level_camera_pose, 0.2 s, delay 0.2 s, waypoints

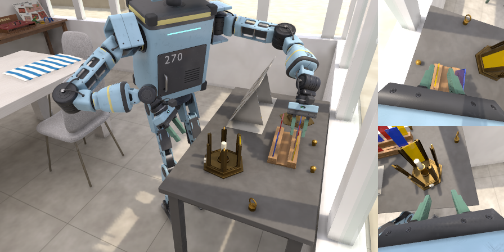R -63 631 898, 55 81 -20, -35 0 -94, 50. L 416 651 904, -23 83 -51, -92 0 40, 32. Base. Camera 806, -2 55 84, 100 4 0
R484658475555581480465500406050 L604663476477583449408500540032 B500500500

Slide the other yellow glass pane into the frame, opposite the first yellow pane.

R484658474554582480465500406050 L604668476478583449408500540032
